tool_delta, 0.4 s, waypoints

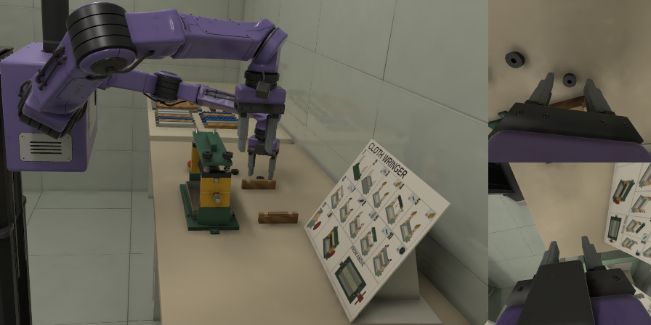R 49 303 1014, 0 100 0, 98 0 19, 46. L 104 576 1602, 0 100 -1, 94 0 -33, 59. Base. Camera 605, 3 32 95, 100 -8 0

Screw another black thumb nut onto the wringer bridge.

R500500500500500500500 L500499514500501500500 B500500500
